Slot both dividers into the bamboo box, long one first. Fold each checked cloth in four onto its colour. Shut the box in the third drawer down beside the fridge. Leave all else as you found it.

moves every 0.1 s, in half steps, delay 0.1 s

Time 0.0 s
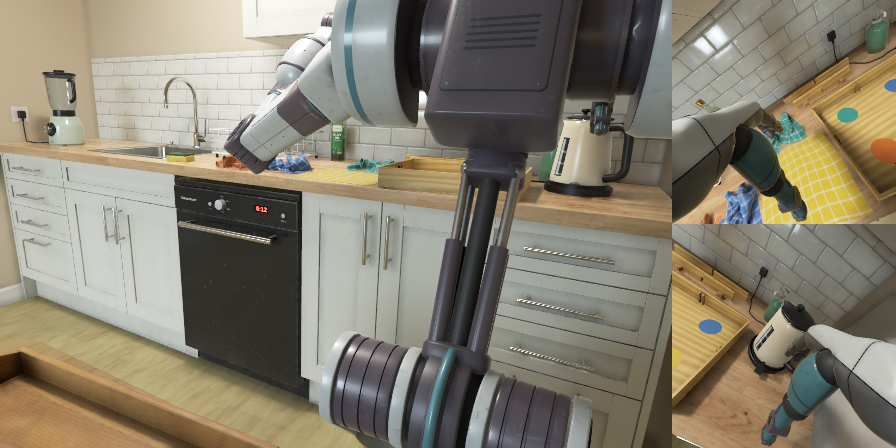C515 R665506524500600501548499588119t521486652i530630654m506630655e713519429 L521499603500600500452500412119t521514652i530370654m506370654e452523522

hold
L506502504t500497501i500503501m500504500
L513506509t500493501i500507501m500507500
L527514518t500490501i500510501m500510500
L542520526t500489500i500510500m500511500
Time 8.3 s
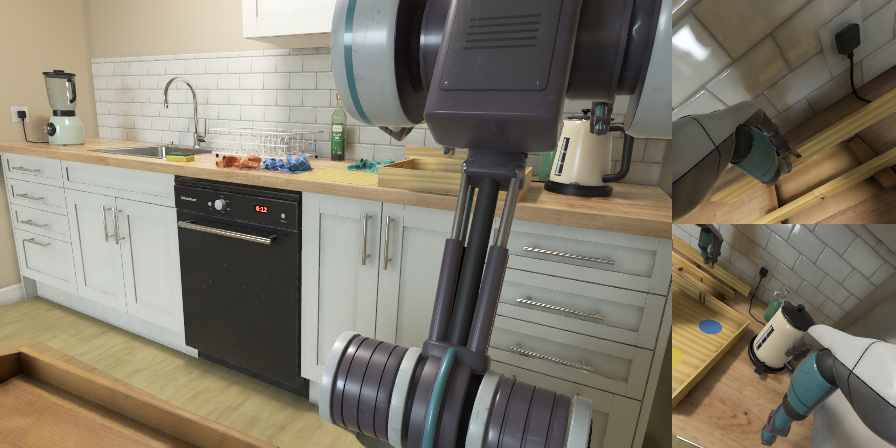C515 R665506524500600501548499588119t521486652i530630654m506630655e713519429 L610533666501600500452500412002t521453653i530431654m506431654e543501547

L498460492e490488503
L497466481e478502505
L494476467
L490484454
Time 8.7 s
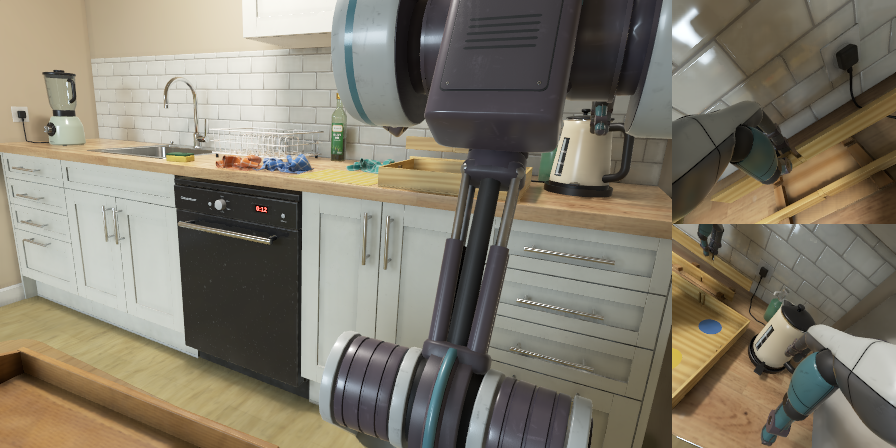C515 R665506524500600501548499588119t521486652i530630654m506630655e713519429 L610525664500600500452500412002t521453653i530431654m506431654e540499548

L487492439
L484498429
L484502425
L485502422
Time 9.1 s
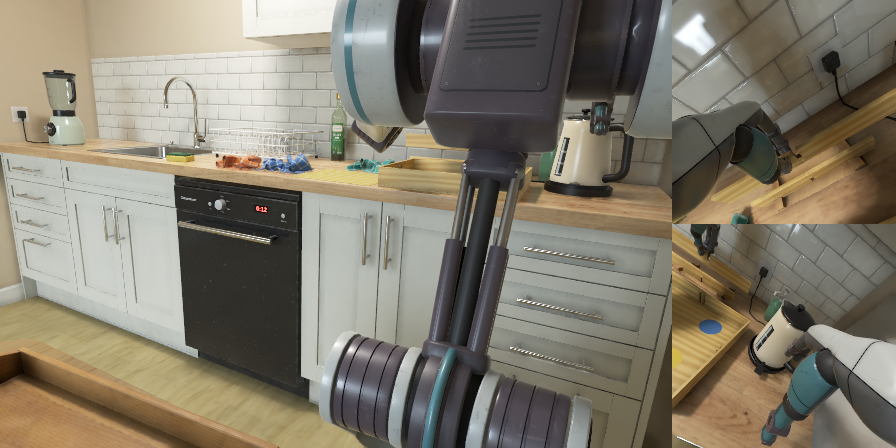C515 R665506524500600501548499588119t521486652i530630654m506630655e713519429 L607522652500600501452501412002t521453653i530431654m506431654e529512547

L485500422
L485502422
L483502423
L483502423
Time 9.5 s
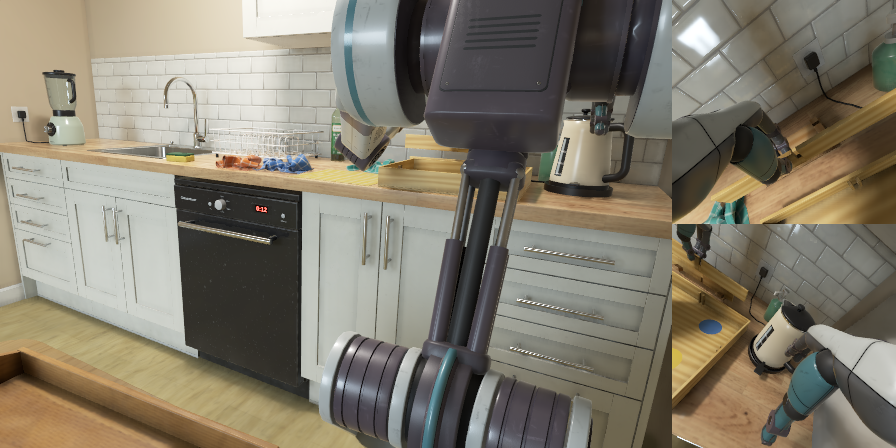C515 R665506524500600501548499588119t521486652i530630654m506630655e713519429 L604522635501600501452502412002t521453653i530431654m506431654e519523543

L483500423
L483500423
L484500425
L484500425
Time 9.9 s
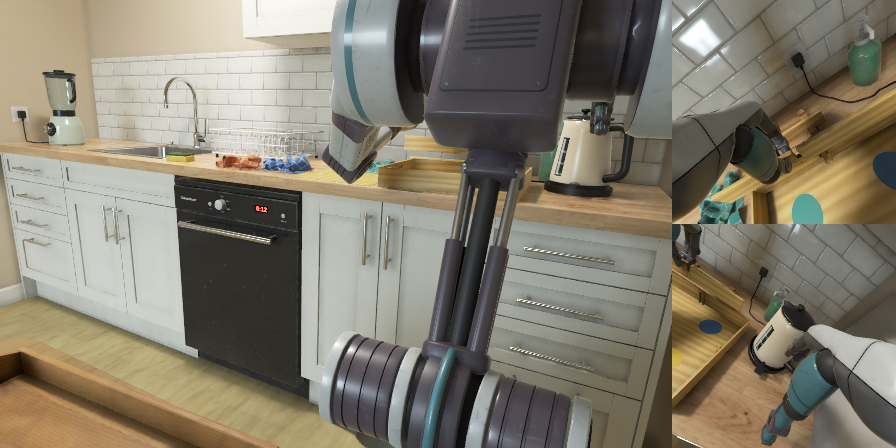C515 R665506524500600501548499588119t521486652i530630654m506630655e713519429 L599522616500600501452502412002t521453653i530431654m506431654e509533539

L486502424e469520487
L484502425
L483504432m501510495
L486510442
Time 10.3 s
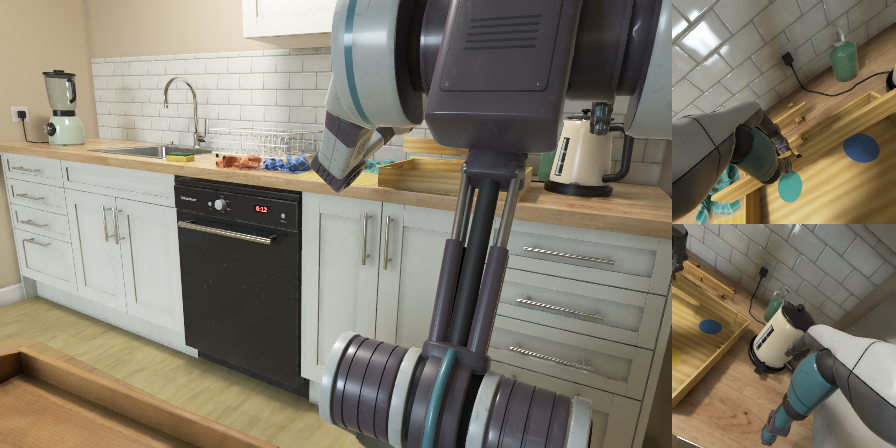C515 R665506524500600501548500588119t521486652i530630654m506630655e713519429 L597522602500600501452501412002t521453653i530431654m506431654e504536536

L486514451
L488518459
L488520463
L490518467
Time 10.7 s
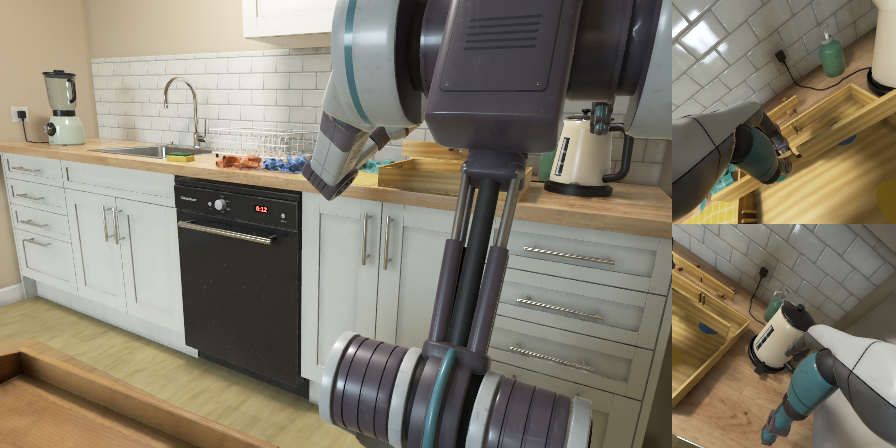C515 R665506524500600501548499588119t521486652i530630654m506630655e713519429 L594525591500600501452501412002t521453653i530431654m507431654e499541532

L492512475
L496506484
L498504492
hold
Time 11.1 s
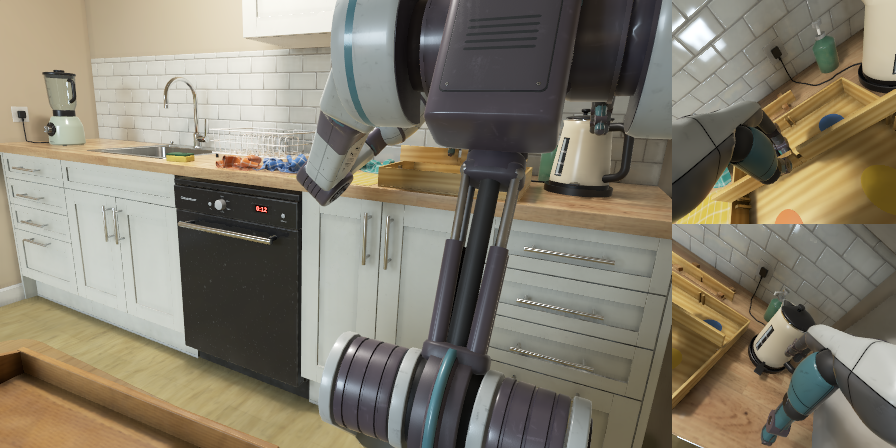C515 R665506524500600501548499588119t521486652i530630654m506630655e713519429 L592528585500600501452501412002t521453653i530431654m507431654e496544530

hold
hold
L499498503
L497500504497500499500
L496504505
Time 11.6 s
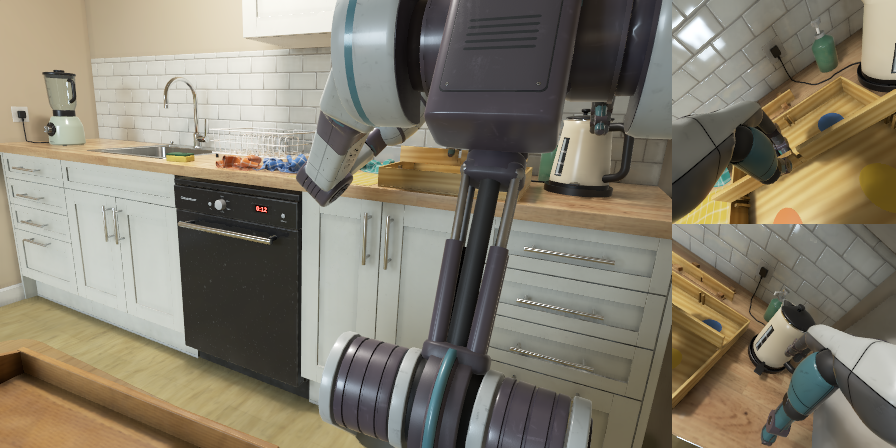C515 R665506524500600501548499588119t521486652i530630654m506630655e713519429 L592528585500600500452500412002t521453653i530431654m507431654e496544530

L497508504
L499510503
L500510500502498499500
L498510501
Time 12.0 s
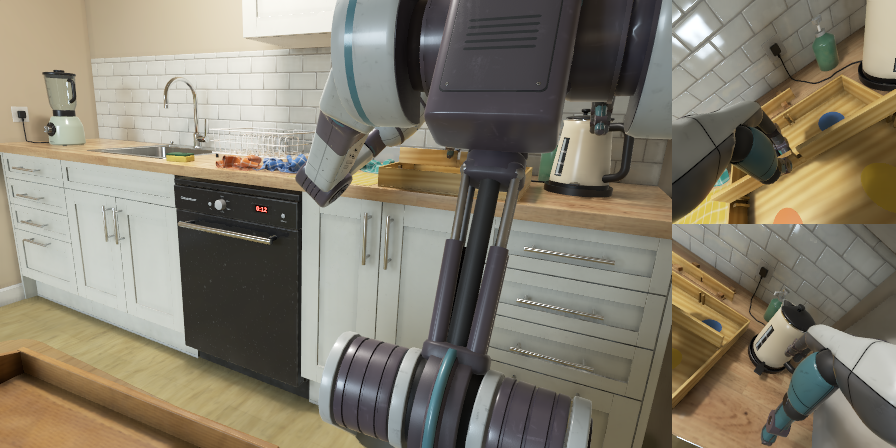C515 R665506524500600501548499588119t521486652i530630654m506630655e713519429 L591530586500600499452499412002t522453653i530431654m507431654e496545529

L498506501
hold
hold
L499502498
L499504498500502500500
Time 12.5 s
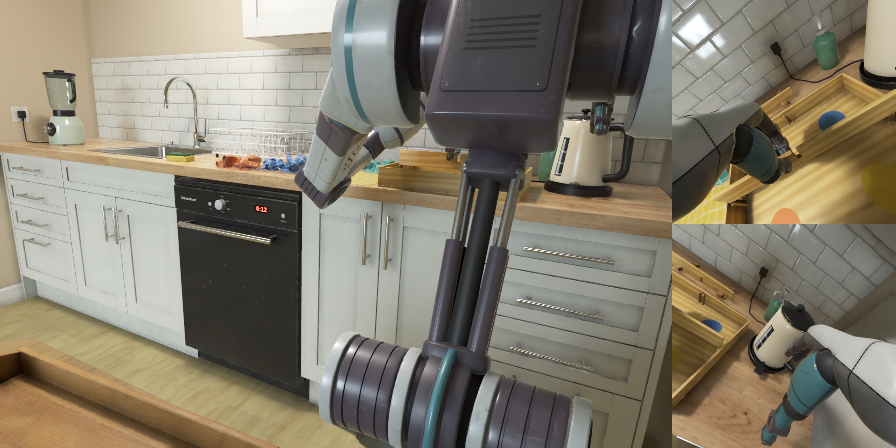C515 R665506524500600501548499588119t521486652i530630654m506630655e713519429 L591531586501600500453500412002t522453653i530431654m507431654e495545529

L497506499
L498510501
L500512500
L500516500
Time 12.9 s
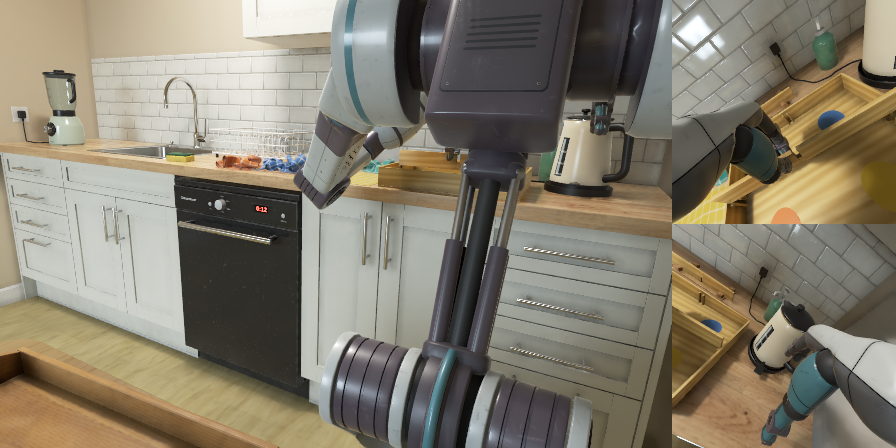C515 R665506524500600501548499588119t521486652i530630654m506630655e713519429 L591531586501600500452501412002t522453653i530431654m507431654e494546528

hold
L501518502
hold
hold
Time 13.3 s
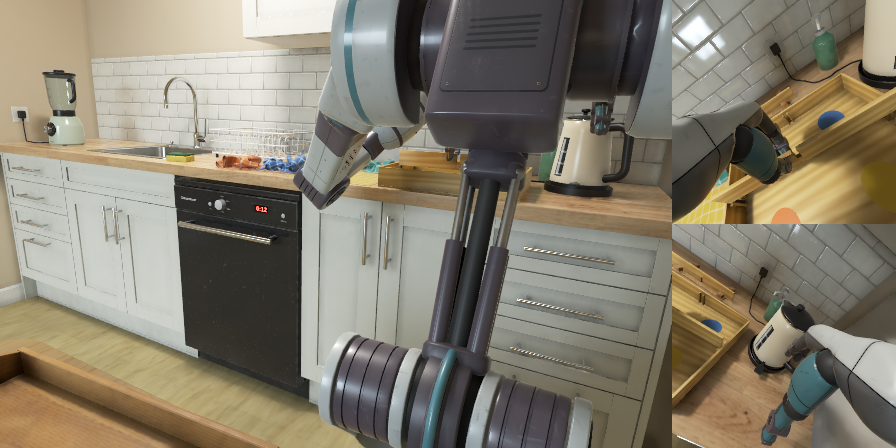C515 R665506524500600501548499588119t521486652i530630654m506630655e713519429 L591531586501600501452501412002t522453653i530432654m507431654e494546528

L500516500
L500514500
L500508500
L500504500
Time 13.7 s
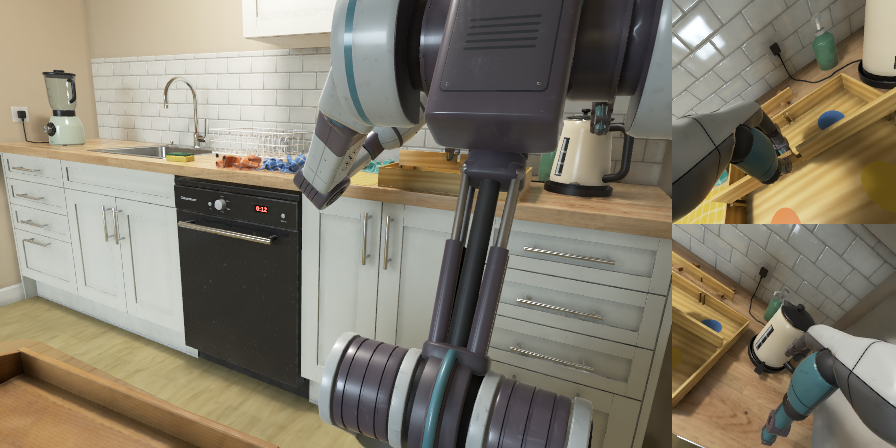C515 R665506524500600501548499588119t521486652i530630654m506630655e713519429 L591531586501600500452501412002t522453653i530432654m507431654e494546528

L501500502
L500498500
L500498500
hold
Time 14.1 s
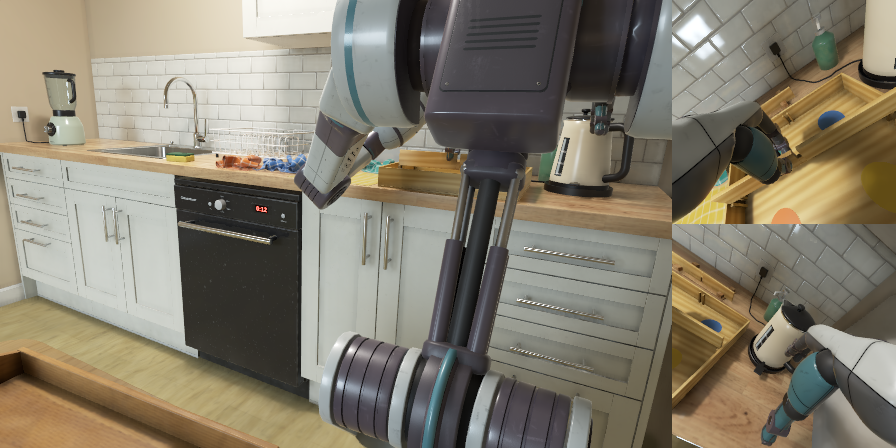C515 R665506524500600501548499588119t521486652i530630654m506630655e713519429 L591531586501600500452500412002t522454653i530432654m507431654e495546529

L500498500500502500500
hold
hold
hold
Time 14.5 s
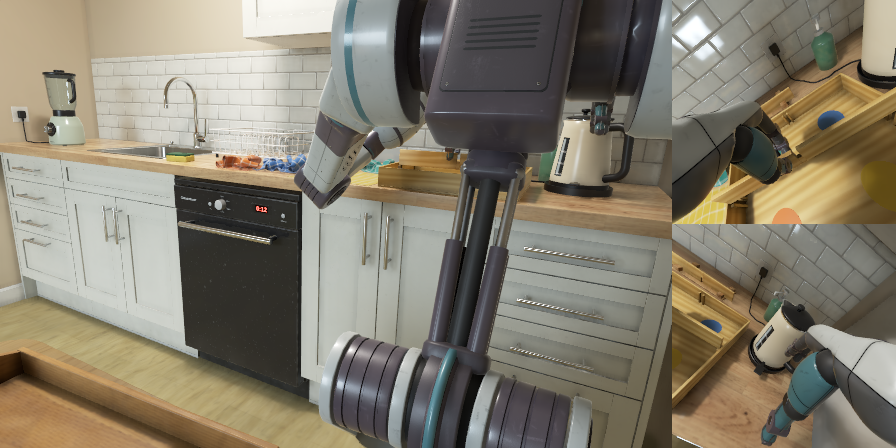C515 R665506524500600501548499588119t521486652i530630654m506630655e713519429 L591531586501600500451500413002t522454653i530432654m507431654e495545529

L501500502
hold
L501502502
L501502502
L501504502
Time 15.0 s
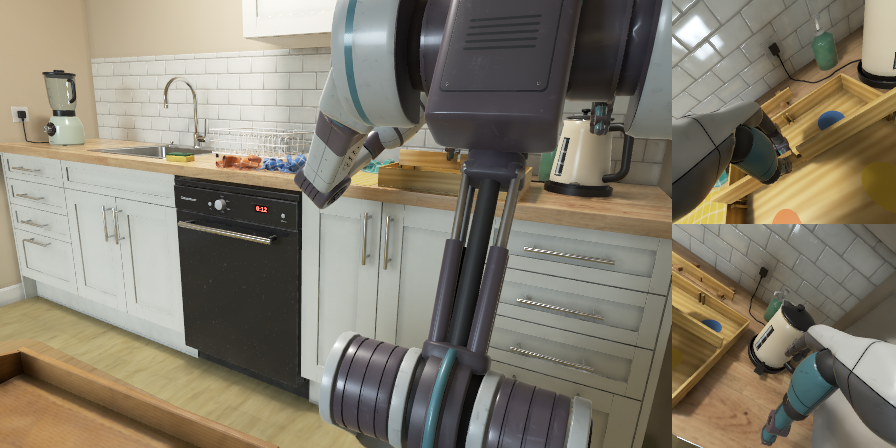C515 R665506524500600501548499588119t521486652i530630654m506630655e713519429 L591531586501600500451500413002t522454653i530432654m507431654e495545529

L498506501
L498506501
L498506501
hold
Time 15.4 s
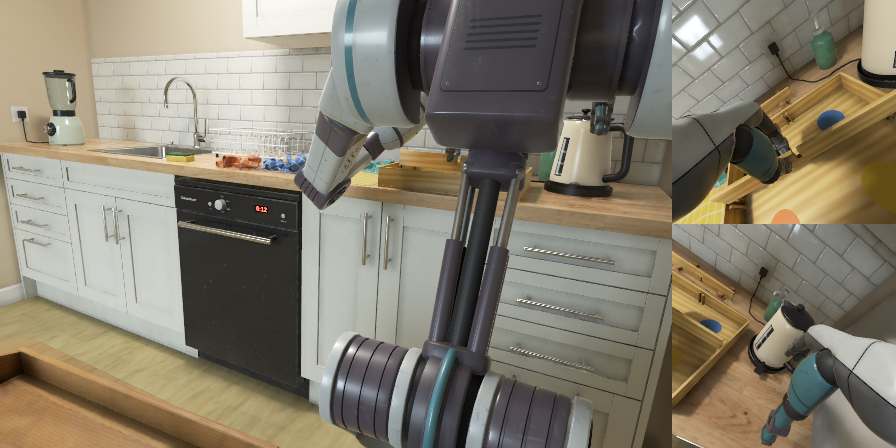C515 R665506524500600501548499588119t521486652i530630654m506630655e713519429 L592532586501600500451500413002t522454653i530432654m507431654e495546528

L498504501
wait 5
L496500502
L496498502499498498500
L496500502
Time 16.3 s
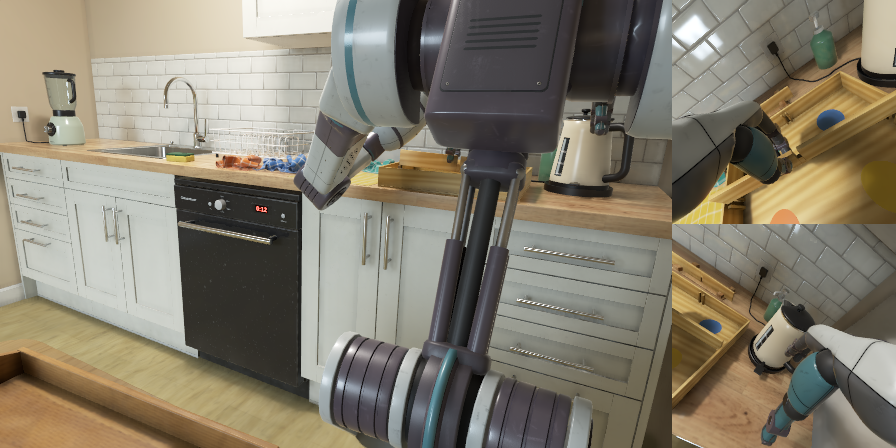C515 R665506524500600501548499588119t521486652i530630654m506630655e713519429 L592533586501600500451500413002t522454653i530432654m507431654e494546528

L498502501499500498500
L498504501
L496504502496500497500
L496504502
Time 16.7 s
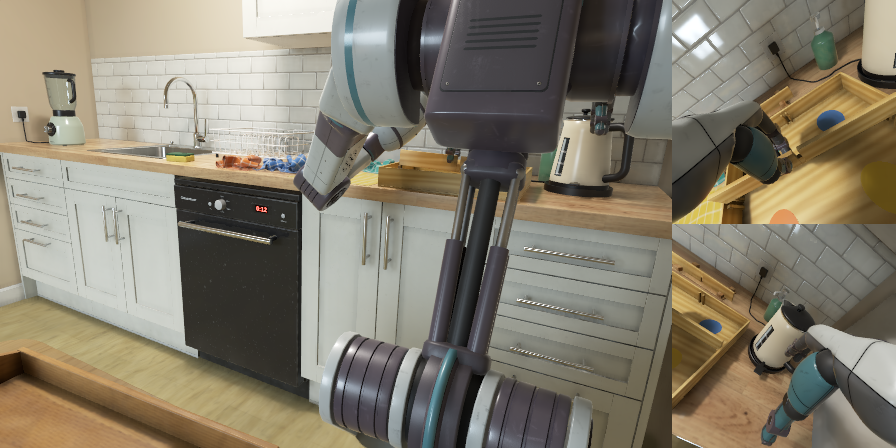C515 R665506524500600501548499588119t521486652i530630654m506630655e713519429 L592533586502600499451500413002t522454653i530432654m507431654e494547528

hold
L498502501499500498500
L497502499
hold
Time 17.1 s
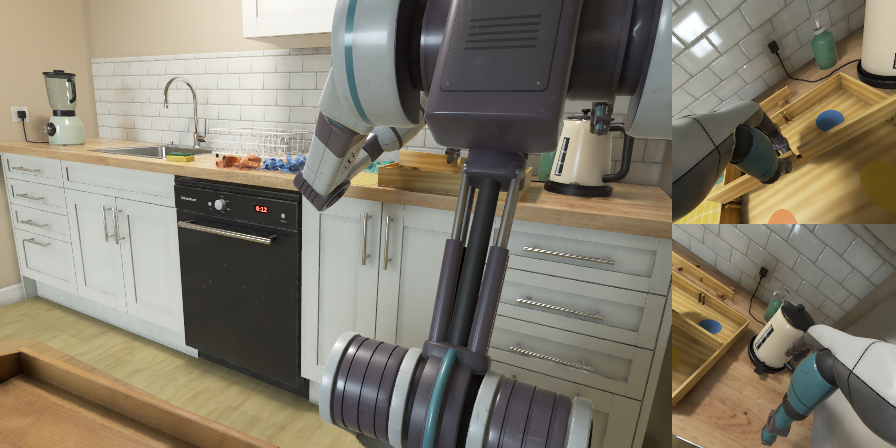C515 R665506524500600501548499588119t521486652i530630654m506630655e713519429 L592533586503600498451500413002t522454653i530432654m507431654e494547527

hold
hold
hold
L496498502
L496496502499500498500
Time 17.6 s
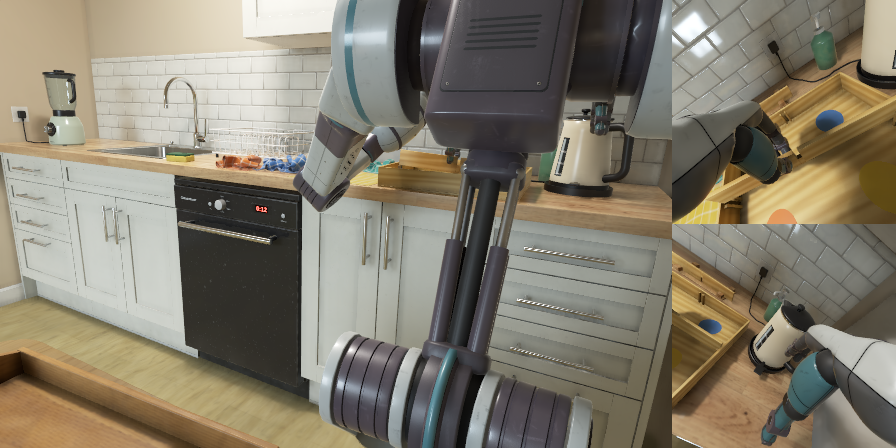C515 R665506524500600501548499588119t521486652i530630654m506630655e713519429 L592534586503600498451500413002t522454653i530432654m507431654e494547527

L498496501498500496500
L498496501
L498494501
L498494501498500496500
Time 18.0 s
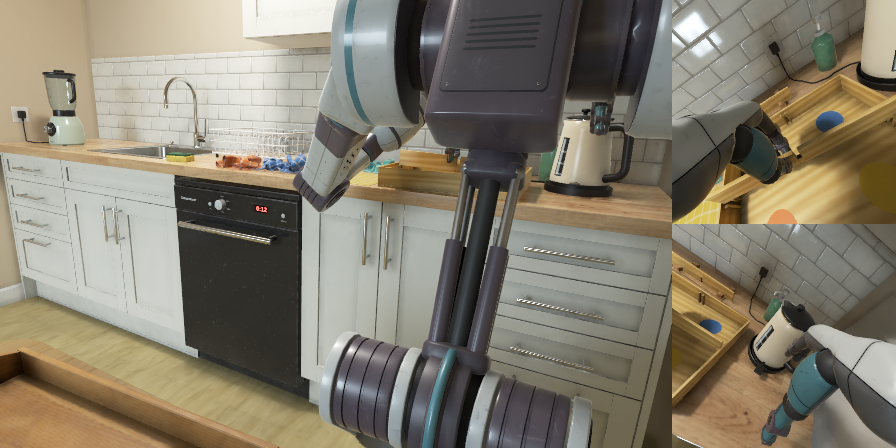C515 R665506524500600501548499588119t521486652i530630654m506630655e713519429 L591533586504600498451500413002t522454653i530432654m507431654e494547527

L500494500
hold
L500498500
hold
L500500500499498498500
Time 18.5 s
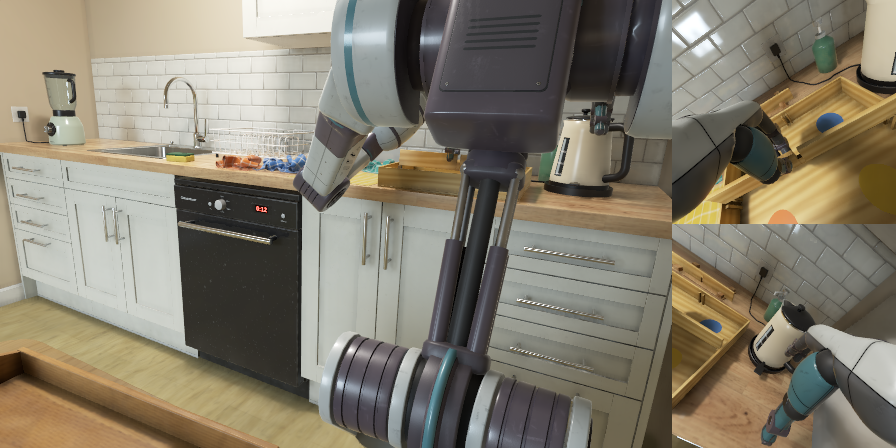C515 R665506524500600501548499588119t521486652i530630654m506630655e713519429 L591532586505600497451500413002t522454653i530432654m507431654e494547527

hold
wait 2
L499500498
hold
L499500498
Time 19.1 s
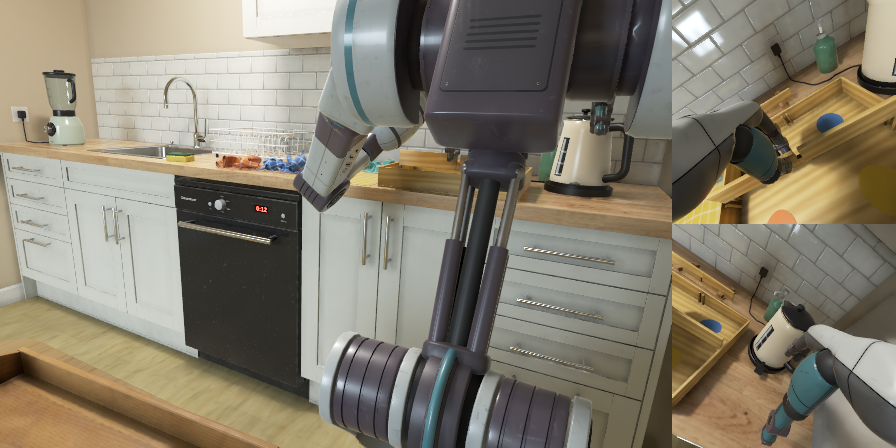C515 R665506524500600501548499588119t521486652i530630654m506630655e713519429 L591532586506600497452500412002t522454653i530432654m507431654e494547527

L499502498
L499504498499500498500
L500504500
L500504500
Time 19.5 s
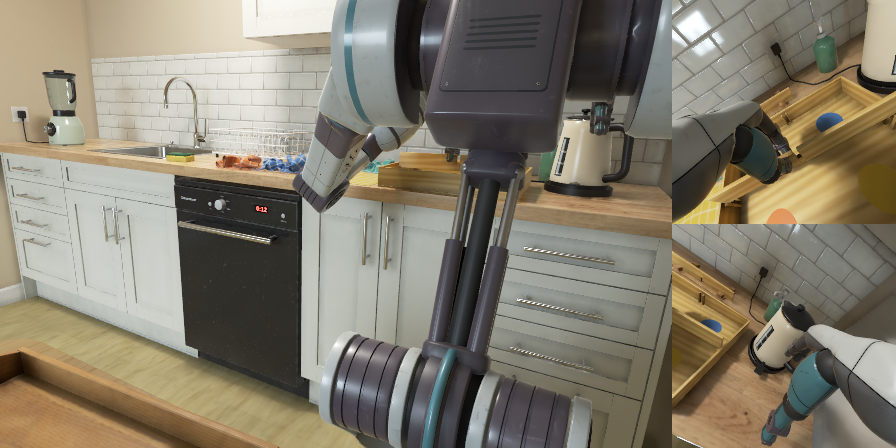C515 R665506524500600501548499588119t521486652i530630654m506630655e713519429 L591532586506600497452500412002t522454653i530432654m507431654e494548527

L500504500
L500504500499500498500
hold
L502502499
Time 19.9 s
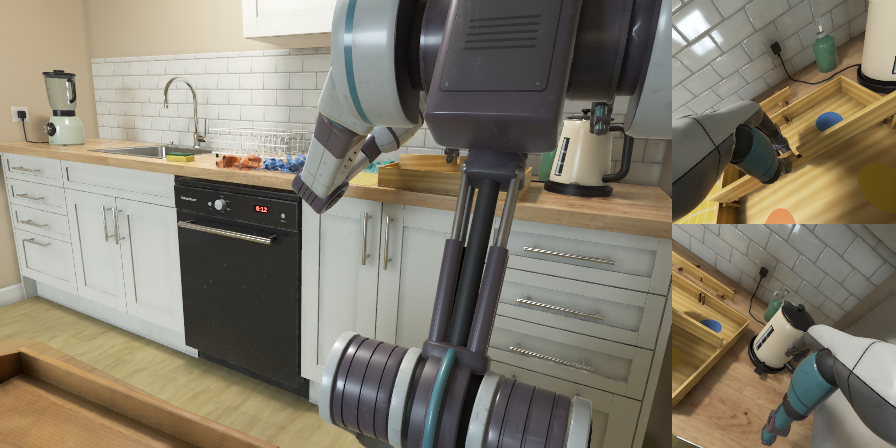C515 R665506524500600501548499588119t521486652i530630654m506630655e713519429 L591533586507600497452500412002t522454653i530432654m507431654e493548526

Lt503475491i499519492
hold
hold
hold
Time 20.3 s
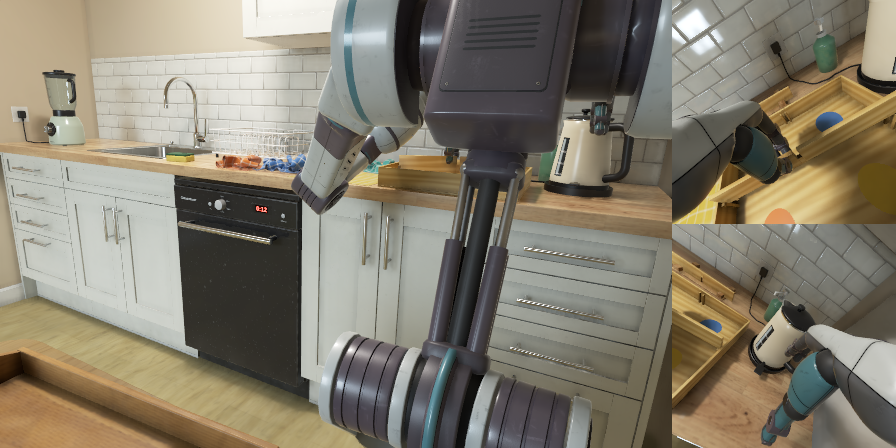C515 R665506524500600501548499588119t521486652i530630654m506630655e713519429 L591533586507600496452500412002t521454653i530432654m507431654e493549526

L500498500
L500496500
hold
L500496500
hold
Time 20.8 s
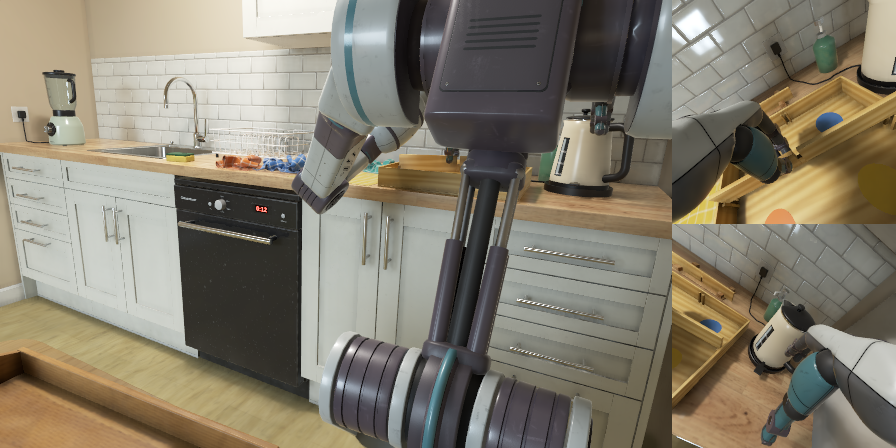C515 R665506524500600501548499588119t521486652i530630654m506630655e713519429 L591533586507600496452500412002t521454653i530432654m507431654e493548526

hold
hold
hold
L501500502
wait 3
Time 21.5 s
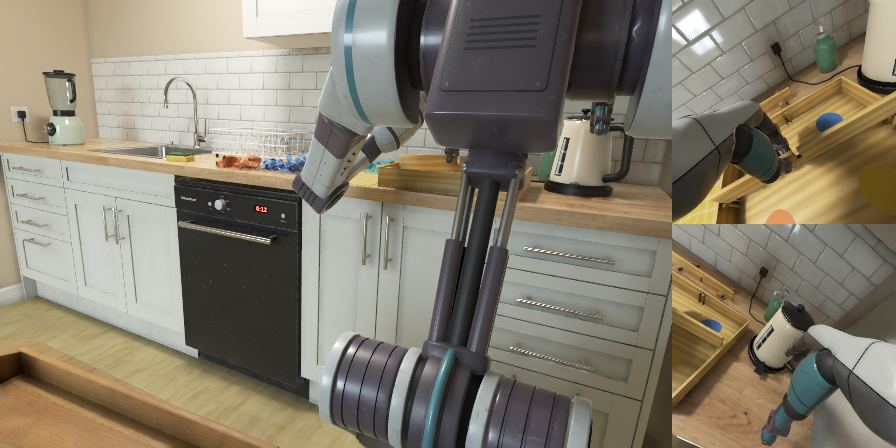C515 R665506524500600501548499588119t521486652i530630654m506630655e713519429 L591533586507600496452500412002t521454653i530432654m507431654e494548526

L500500500501500502500
hold
L500502500
hold
L500502500501500502500
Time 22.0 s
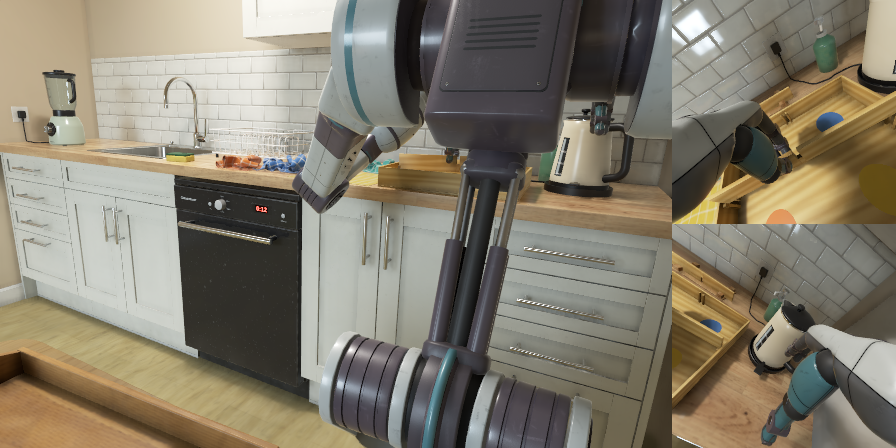C515 R665506524500600501548499588119t521486652i530630654m506630655e713519429 L591533586506600497452500412002t521454653i530432654m507431654e494548526

hold
L500500500
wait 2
L500502500
hold
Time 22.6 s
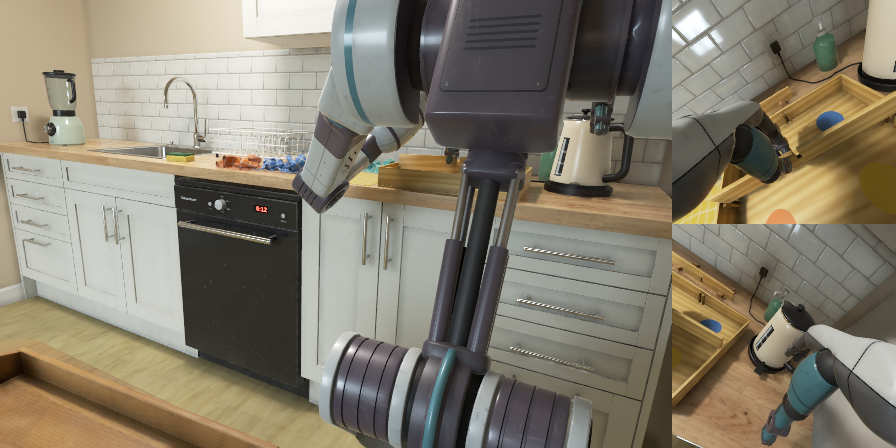C515 R665506524500600501548499588119t521486652i530630654m506630655e713519429 L591533586506600497452500412002t521454653i530432654m507431654e494548526

L500504500
L500506500501500502500
L500508500
L500508500
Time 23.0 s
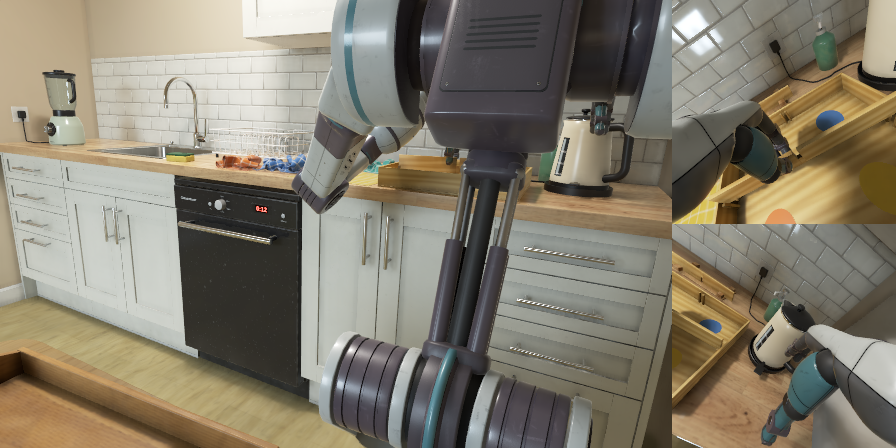C515 R665506524500600501548499588119t521486652i530630654m506630655e713519429 L591535586505600497452500412002t522454653i530432654m507431654e493548526

hold
L498502501
L500500500
hold
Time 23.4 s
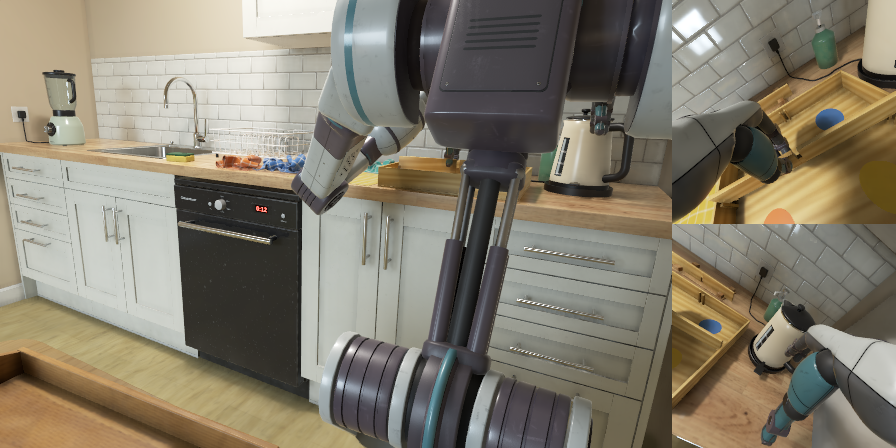C515 R665506524500600501548499588119t521486652i530630654m506630655e713519429 L591536586505600498452500412002t522454653i530432654m507431654e493549526

hold
L500502500
L500504500
L500508500
L500510500
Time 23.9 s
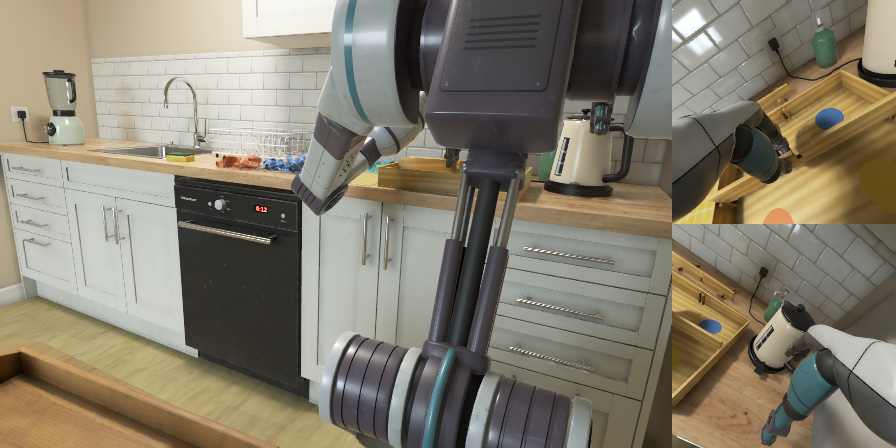C515 R665506524500600501548499588119t521486652i530630654m506630655e713519429 L591536586505600498452500412002t522454653i530432654m507431654e493549526

L500512500
L500514500
L498514501
L498514501
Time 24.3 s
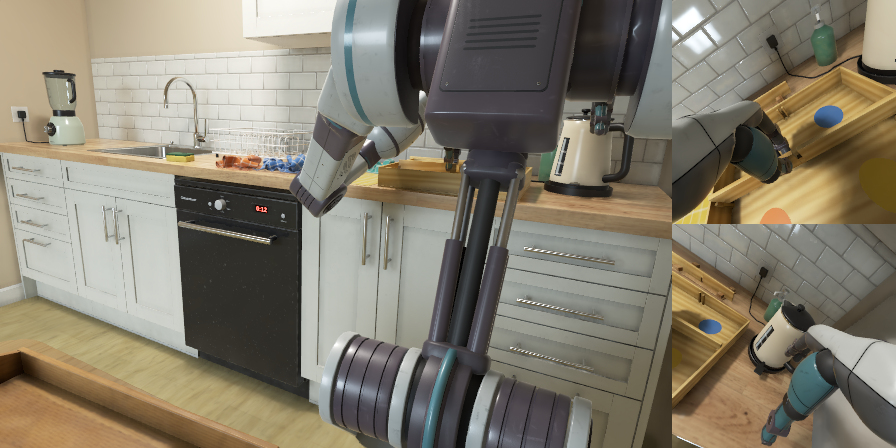C515 R665506524500600501548499588119t521486652i530630654m506630655e713519429 L591540586505600497452500412002t522454653i530432654m507431654e492550524

L500514500
L498514501
L498512501
L500510500
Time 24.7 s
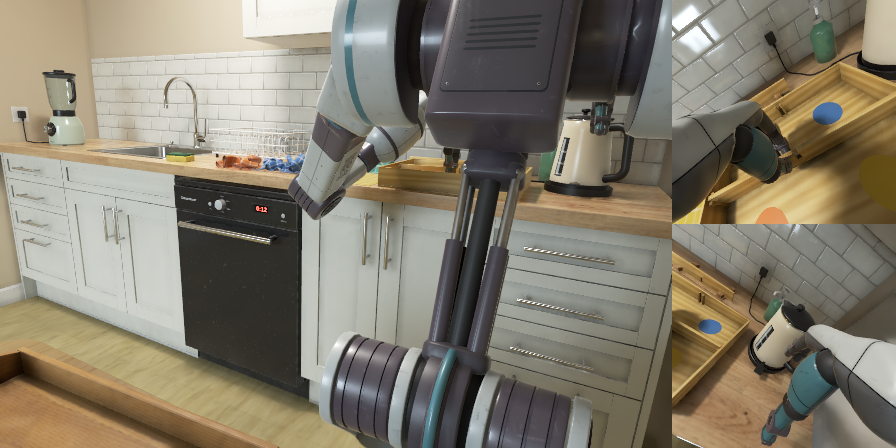C515 R665506524500600501548499588119t521486652i530630654m506630655e713519429 L591542586505600497452500412002t522454653i530432654m507431654e491551523

L500510500
hold
hold
hold
L500508500t501487496i500510496m500505498
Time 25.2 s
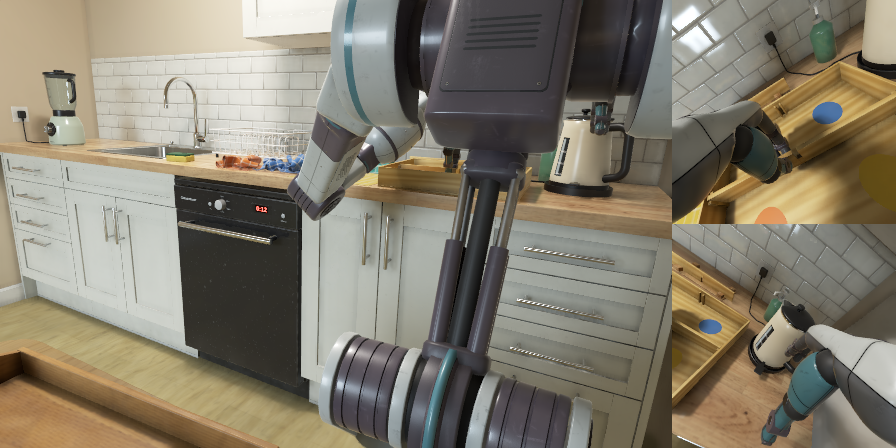C515 R665506524500600501548499588119t521486652i530630654m506630655e713519429 L591543586505600498452500412002t522454653i530432654m507431654e491552523

L500504500t500499500i500500501m500501500
Lt500501500i500499500m500499500
L500504500
Lt500500499i500499499m500499499
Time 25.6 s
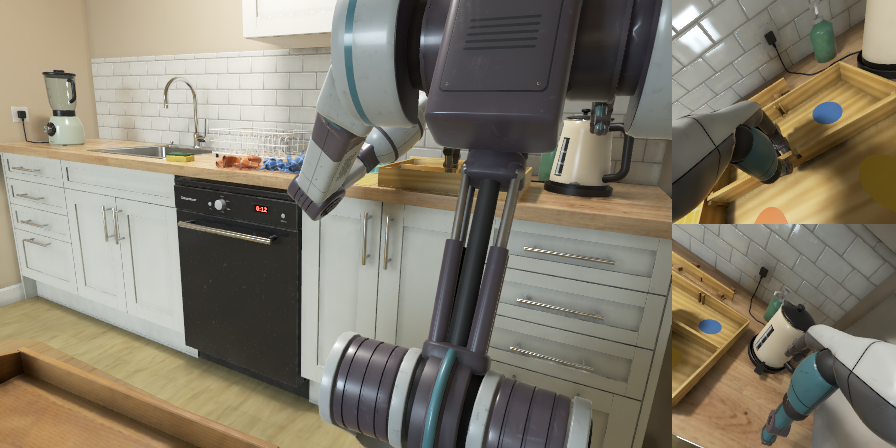C515 R665506524500600501548499588119t521486652i530630654m506630655e713519429 L591543586505600498452500412006t521456654i530430655m507430654e491552523

L500500500t500500499m500499500
L500492500t500504500i500495500m500495500
L500482500t500509500i500490500m500491500
L500470500t500511500i500488500m500489500
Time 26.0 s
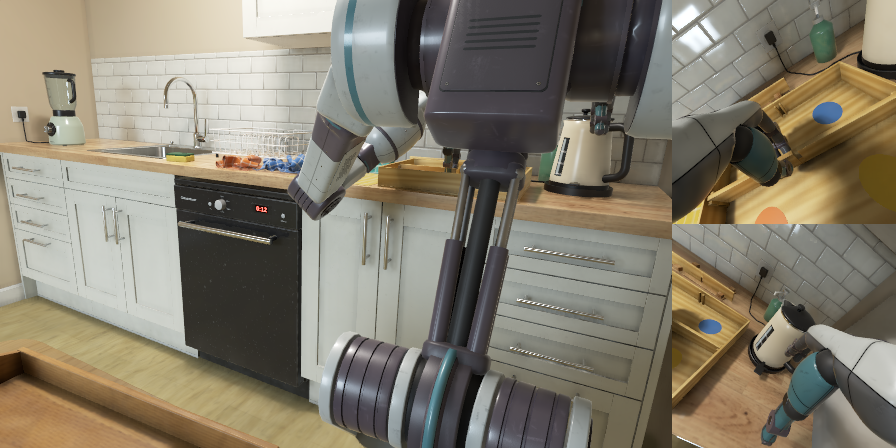C515 R665506524500600501548499588119t521486652i530630654m506630655e713519429 L591542586505600498452500412011t521459653i530427654m507427654e491552523

L500460500t500511500i500489500m499489500
L500454500t500506500
L500456500
L501466502
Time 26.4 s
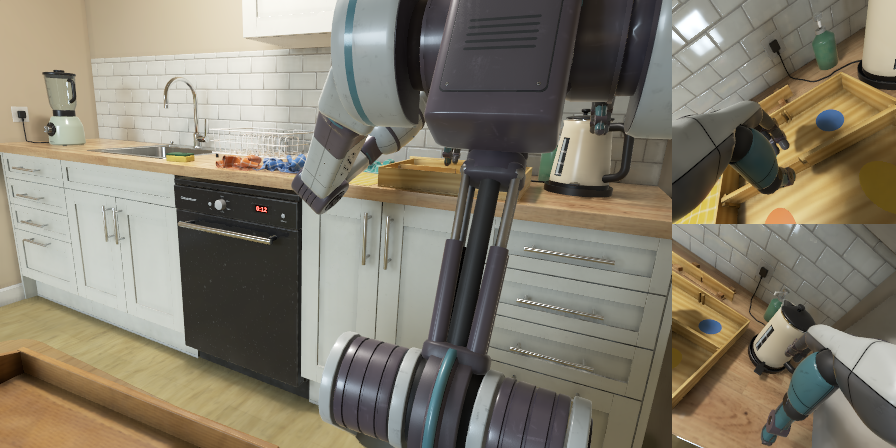C515 R665506524500600501548499588119t521486652i530630654m506630655e713519429 L591533586505600498452500412035t521470653i530415654m506414654e493548526

L500478500
L500490500
L500496500
hold
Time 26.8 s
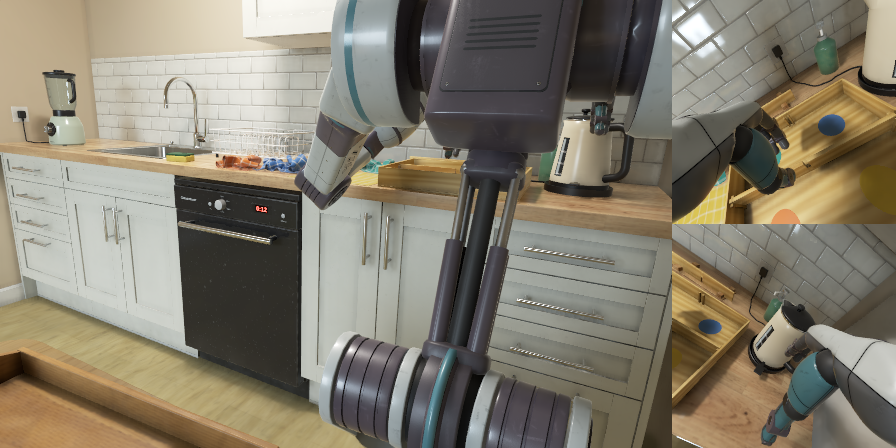C515 R665506524500600501548499588119t521486652i530630654m506630655e713519429 L591529586505600498452500412036t521470653i530414654m506414654e495546528

hold
L501500511
L505500527501500502500
L508500547
L511500566
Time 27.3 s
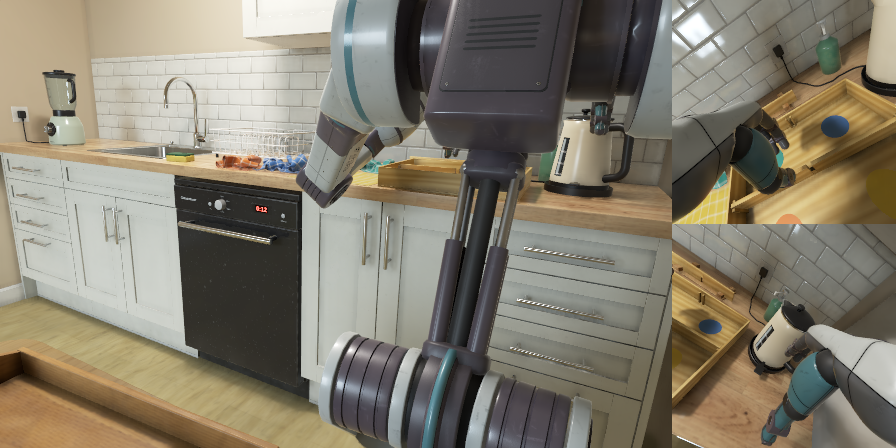C515 R665506524500600501548499588119t521486652i530630654m506630655e713519429 L592529591504600498452500412036t521470653i530414654m506414654e497544530

L513500579501500502500
L514500585
L512500586
L512500586503500501500
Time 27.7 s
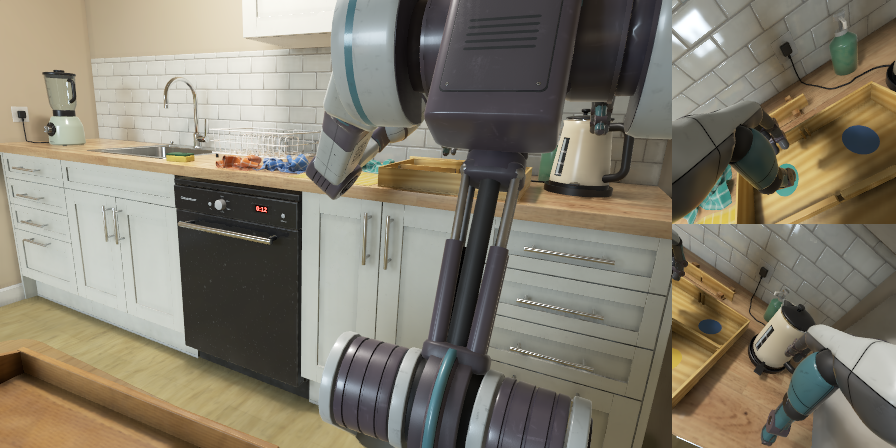C515 R665506524500600501548499588119t521486652i530630654m506630655e713519429 L594529607503600497452499412036t521470653i530414654m506414654e502540534

L514498585
L514498585504498500500
L514500585505498502500
L514500585
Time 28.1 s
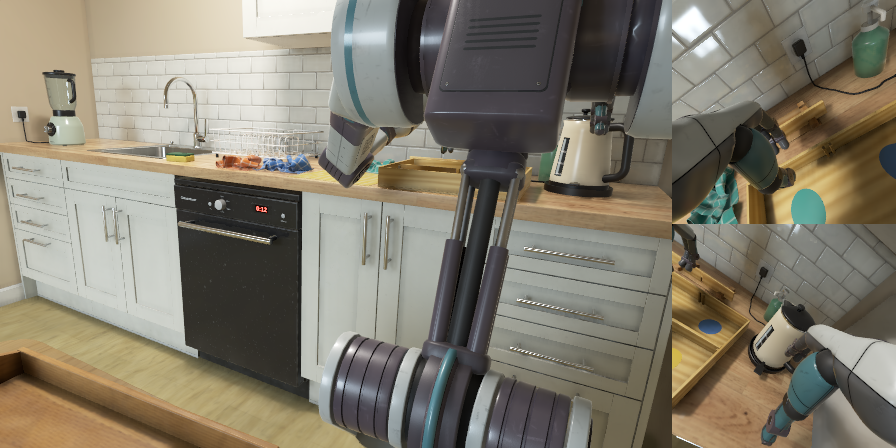C515 R665506524500600501548499588119t521486652i530630654m506630655e713519429 L597529625502600498452499412036t521470653i530414654m506414654e510533539

L512498586e536454522
L512498586504500500500
L513498583
L511502575
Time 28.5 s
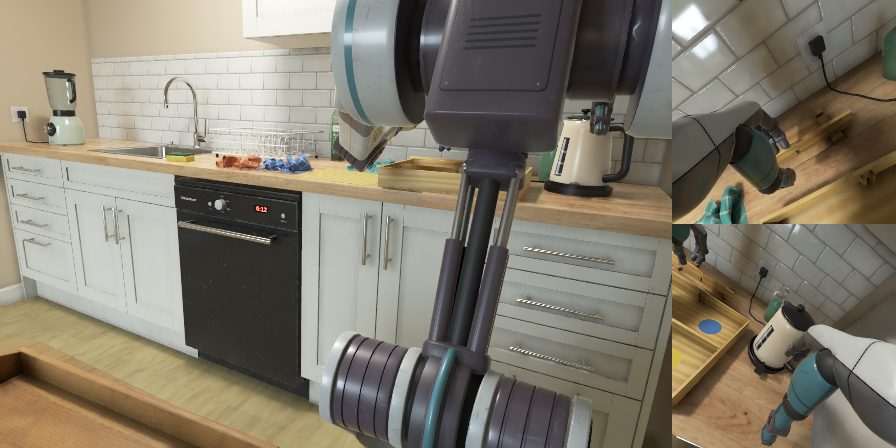C515 R665506524500600501548499588119t521486652i530630654m506630655e713519429 L600529644501600498452499412036t521470653i530414654m506414654e519523544

L509512554503500501500
L504524529
L501524511504500500500
L499516503
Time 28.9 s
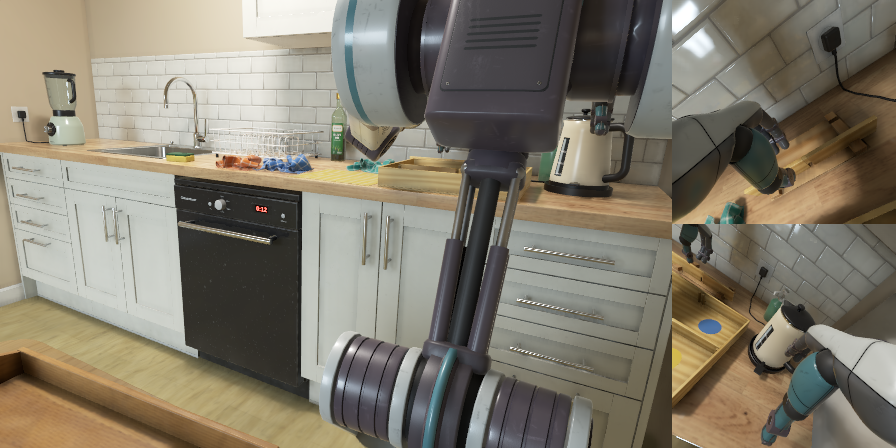C515 R665506524500600501548499588119t521486652i530630654m506630655e713519429 L602533654500600498452499412036t521470653i530414654m506414654e527515546

L500508500
hold
hold
L500500500
